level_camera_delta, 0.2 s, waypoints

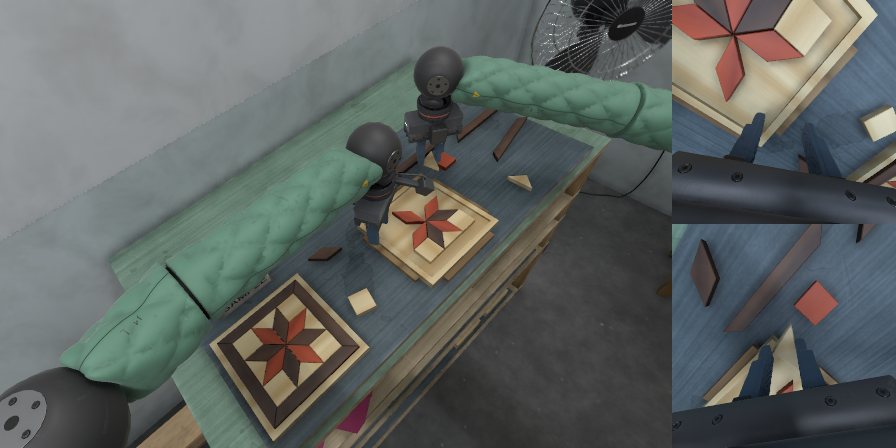R 138 587 619, 0 100 1, 99 0 14, 28. L 9 595 435, 0 100 0, -40 0 -92, 45. Camera 668, -10 79 60, 99 13 0

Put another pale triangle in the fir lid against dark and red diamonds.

R506500464499482500491 L462499493500490500500
